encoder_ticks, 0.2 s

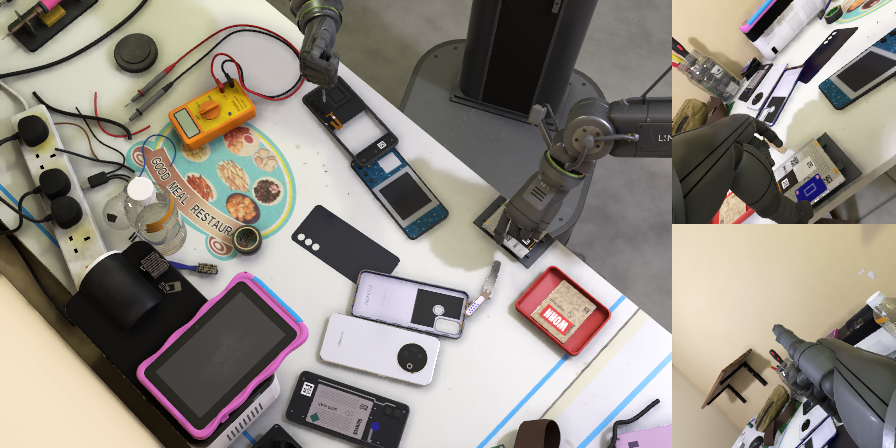R joints 15 81 -69 132 87 52 48, 386 -186 226, 42 90 11, 89 -43 15, 0, tips 59 78 67, 19 36 49, 5 34 43, -10 34 39, -23 30 41. L joints 64 46 -100 120 23 -57 70, 436 90 42, 0 0 -100, -91 42 0, 46, tips 12 0 102, 12 -79 103, 5 -36 62, -8 -34 55, -17 -33 50. Torso joints 716. Base. Camera 1045 67 1380, -36 -16 -92, -34 94 -3
2214,2965,1258,3550,3034,2640,2591,0,59,78,67,19,36,49,5,34,43,-10,34,39,-23,30,41,2772,2572,911,3410,2312,1396,2842,46,12,0,102,12,-79,103,5,-36,62,-8,-34,55,-17,-33,50,716,0,0,2048

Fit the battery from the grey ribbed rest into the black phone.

2215,2966,1258,3551,3035,2640,2590,0,54,81,67,19,37,47,5,37,44,-10,35,39,-24,31,40,2757,2559,904,3385,2300,1405,2845,46,12,1,102,12,-79,103,5,-36,62,-8,-34,55,-18,-33,50,716,0,0,2048
